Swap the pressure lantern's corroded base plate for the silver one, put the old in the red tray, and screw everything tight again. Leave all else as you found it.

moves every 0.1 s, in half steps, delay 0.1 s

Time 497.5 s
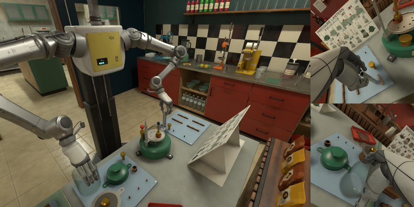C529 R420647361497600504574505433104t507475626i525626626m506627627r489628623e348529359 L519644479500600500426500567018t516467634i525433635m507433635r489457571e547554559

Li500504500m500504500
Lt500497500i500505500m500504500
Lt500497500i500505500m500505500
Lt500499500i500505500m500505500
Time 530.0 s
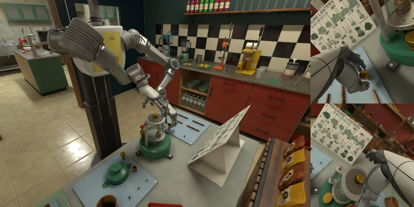C529 R498602423503600497575496434104t506471624i526637617m507635620r487635616e437507373 L525660464500600500426500567039t514477634i526422635m507422636r489457572e534579560

R426514423502502503500i499497502m500498502r501498502e413500443
R426532423504502502500i500497503e413512449
R429546428i500497503e415528455
R434556434502500503500e417538461
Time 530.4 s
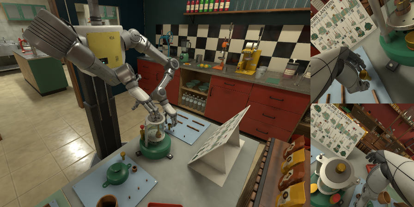C529 R485605409501600499575499433104t506470623i525634619m507632622r489633618e423508364 L525660464500600500426500567039t514477634i526422635m507422636r489457572e534579560

R436560436502502503500e419538467
R436560436502502503500e412546472
R434562434e404552473
R436562433503502500500e408546482
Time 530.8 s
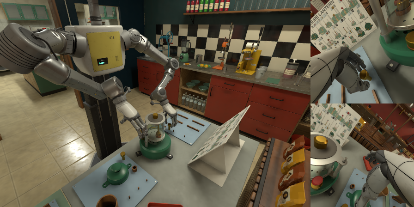C529 R471618395498600501574502433104t506469623i525632621m507632622r489633618e404517357 L525660464500600500426500567039t514477634i526422635m507422636r489457572e534579560

R437560435504502502500e403548489
R440560438e412544494
R448568449e447540500
R466572466503500500500
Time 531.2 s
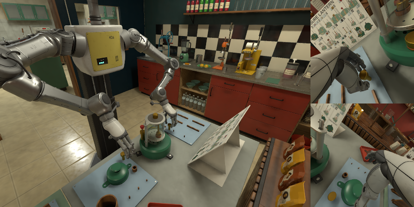C529 R457632380496600503574504433104t506470623i525632621m507632622r489633618e383527354 L525660464500600500426500567039t514477634i526422635m507422636r489457572e534579560

R484560482
R495542496
R498520501
hold
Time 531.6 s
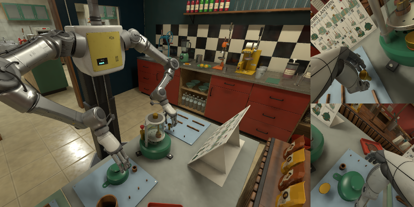C529 R452646375496600504574506433104t506470623i525632621m507632622r489633618e380536355 L525660464500600500426500567039t514477634i526422635m507422636r489457572e534579560

hold
hold
hold
R501500502
R502500503
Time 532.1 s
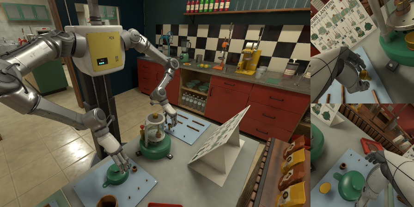C529 R452646375496600504574506433104t506470623i525632621m507632622r489633618e380536355 L525660464500600500426500567039t514477634i526422635m507422636r489457572e534579560

R501498504
hold
hold
hold
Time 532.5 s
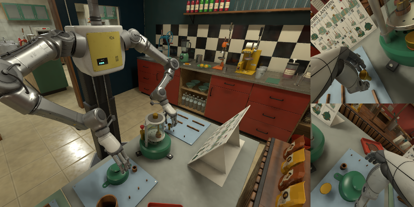C529 R453647376496600504574506433104t506470623i525632621m507632622r489633618e380536355 L525660464500600500426500567039t514477634i526422635m507422636r489457572e534579560

R492510499t500503502i500497503m500497503r500496503
R489524499499500498500t501505503i500495504m500495504r500495504
R490534500i500495504m500495504r500495504e505524504
R496536501
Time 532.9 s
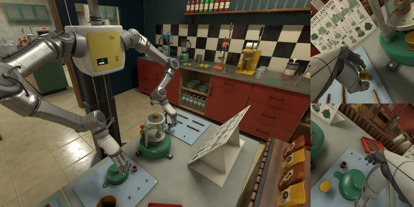C529 R451650375497600504574505433104t507473625i525629624m507629625r489629621e379538355 L525660464500600500426500567039t514477634i526422635m507422636r489457572e534579560

R498538501
R500538503t500501500
R498538501t499498499i500498501m500499500
R498536501t499502501i500495502m500497501
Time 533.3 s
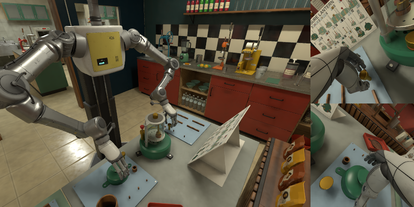C529 R451659375497600504574505433104t507475627i525627626m507627626r489627622e381545356 L525660464500600500426500567039t514477634i526422635m507422636r489457572e534579560

R498534501t500499499i500499500m499500500e513526507
R500528503t500501501i499500500m500501500
R500516503t499506502i500498501m500499500
Rt500500499i500502499m500501500
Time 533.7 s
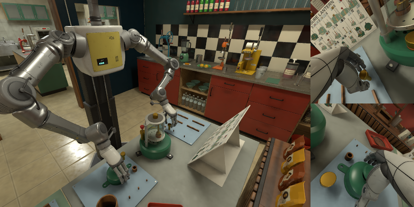C529 R451666375497600504574505433104t507475627i524625627m506626627r489627622e382550358 L525660464500600500426500567039t514477634i526422635m507422636r489457572e534579560

Rt499504501i500499500m500499500
Rt499508503i500496501m500497501
Rt500499500i501497502m500497503r499497503
Rt501506503i502494503m500495503r499493503
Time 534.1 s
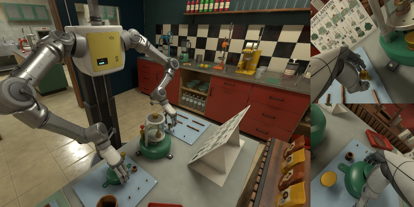C529 R451666375497600504574505433104t508482629i525622627m506624627r489627622e382551358 L525660464500600500426500567039t514477634i526422635m507422636r489457572e534579560

Rt501510504i503492503m501494502r499493503
Rt501504501i504494502m502496502r499492503
Rt501510503i503492502m501492501r497492502
Rt502514504i503492502m499492501r496492502
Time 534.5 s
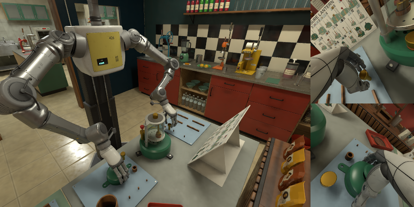C529 R451666375497600503574505433104t509488631i529615631m508619630r487618627e382551358 L525660464500600500426500567039t514477634i526422635m507422636r489457572e534579560

Ri501492502m497495502r496492502
Rt503518503i500492501m499497502r497492502
Rt503519502i500492501m500496502r497492501
Rm501492501r497492501
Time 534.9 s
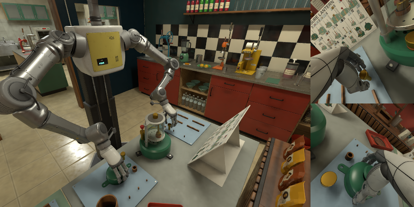C529 R451666375497600503574505433098t510498635i531609632m506615632r482609629e382551358 L525660464500600500426500567039t514477634i526422635m507422636r489457572e534579560

Rt502515502r497492501
Ri498492502r498492501
Rr499492501
R498496501i498493501r501494501
R498478501t502516502
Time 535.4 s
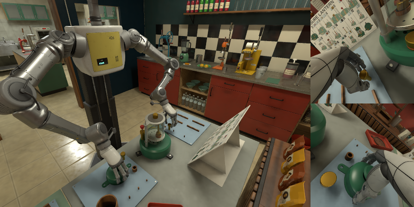C529 R451666375497600503574504433097t510498635i531608632m506614632r477605629e382551358 L525660464500600500426500567039t514477634i526422635m507422636r489457572e534579560

R498454501t502517502r502496500
R501428504e497446487
R509408511e502432486
R517400519e509432488
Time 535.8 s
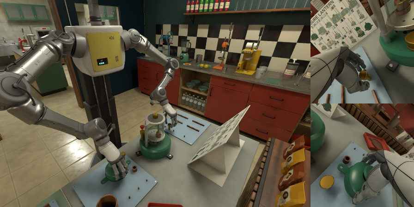C529 R451657375497600503574504433097t510498635i531608632m506614632r478605629e381544356 L525660464500600500426500567039t514477634i526422635m507422636r489457572e534579560

R525400529e520438493
R530400532e524438494
R531400534e528436496
R531400534e528436496
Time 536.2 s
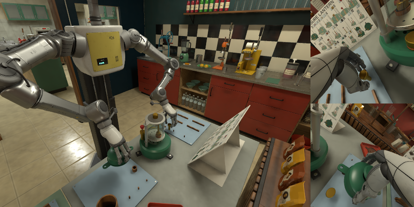C529 R456636380497600503574504432097t510498635i531608632m506614632r478605629e383530354 L525660464500600500426500567039t514477634i526422635m507422636r489457572e534579560

R531400534498498501500e527434499
R531402534e531436504
R534404537e535434506
R541410544e549440511
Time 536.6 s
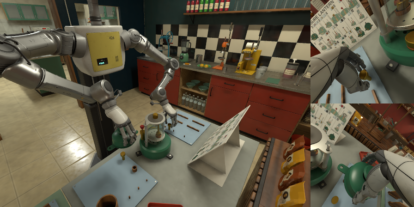C529 R464612388497600503574504433097t510498635i531608632m506614632r478605629e390512355 L525660464500600500426500567039t514477634i526422635m507422636r489457572e534579560

R552420554e568446516
R560438562500498500500e587456524
R568452569e595466528
R571462572e600476534
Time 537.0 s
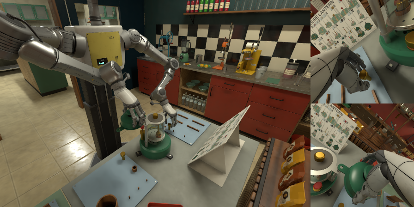C529 R474598398497600503574504433097t510498635i531608632m506614632r478605629e401504357 L525660464500600500426500567039t514477634i526422635m507422636r489457572e534579560

R573468575e602480540
R572470573e599482547
R568476572499498498500e591486549
R556500560e576506543
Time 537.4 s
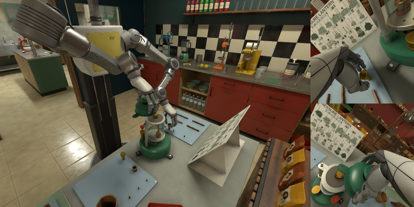C529 R493590416497600503575504434097t510498635i531608632m506614632r478605629e429499369 L525660464500600500426500567039t514477634i526422635m507422636r489457572e534579560

R541522544e557526532
R520534523e535534519
R504534505e513532500
R496520498e503522498
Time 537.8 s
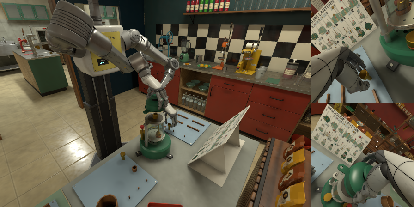C529 R501594424497600502575504434097t510498635i531608632m506614632r478605629e437503374 L525660464500600500426500567039t514477634i526422635m507422636r489457572e534579560

Re499508498
hold
hold
hold
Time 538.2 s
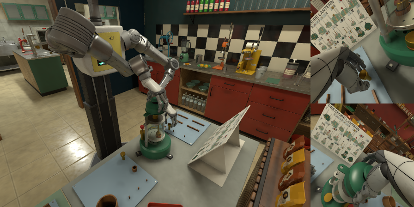C529 R501597424497600502575504434097t510498635i531608632m506614632r478605629e437505374 L525660464500600500426500567039t514477634i526422635m507422636r489457572e534579560

hold
R494498499
R493498498
hold
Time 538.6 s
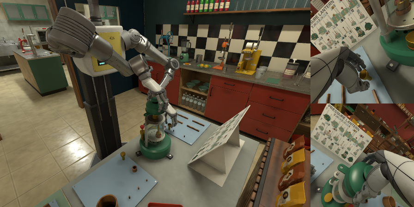C529 R501597424497600502575504434097t510498635i531608632m506614632r478605629e437505374 L525660464500600500426500567039t514477634i526422635m507422636r489457572e534579560

hold
hold
R497510500502500499500
R496522501
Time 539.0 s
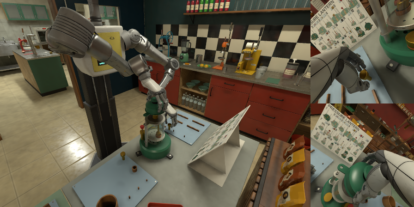C529 R501597424498600503575504434097t510498635i531608632m506614632r478605629e437505374 L525660464500600500426500567039t514477634i526422635m507422636r489457572e534579560

R496526501
R496526501
R497520500e504518502
R497514500e504510502
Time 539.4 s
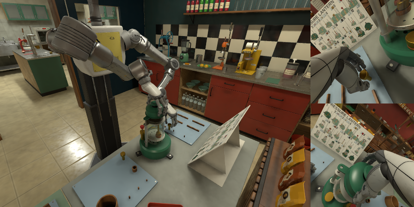C529 R501603424498600503575504434097t510498635i531608632m506614632r478605629e438511373 L525660464500600500426500567039t514477634i526422635m507422636r489457572e534579560

R496506501e502504499
Re500506500
hold
R497498500
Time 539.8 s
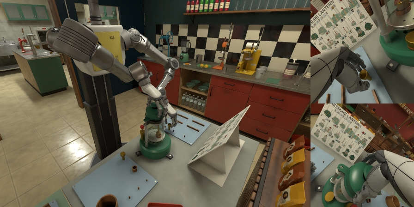C529 R500605424498600503575504434097t510498635i531608632m506614632r478605629e438512373 L525660464500600500426500567039t514477634i526422635m507422636r489457572e534579560

hold
hold
R496498501500502497500
hold
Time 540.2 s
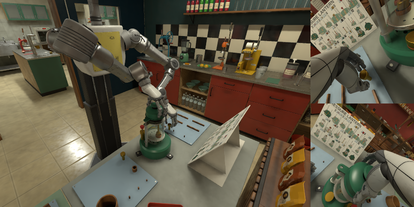C529 R501605424498600503575504434097t510498635i531608632m506614632r478605629e438512373 L525660464500600500426500567039t514477634i526422635m507422636r489457572e534579560

R497500500
R497502500
R497504500
R497508500
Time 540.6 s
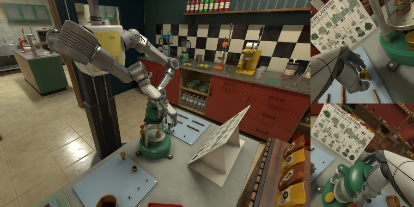C529 R501606424499600503575503434097t510498635i531608632m506614632r478605629e438513373 L525660464500600500426500567039t514477634i526422635m507422636r489457572e534579560

R496512501
R496516501e504510502
R497518500
R497516500
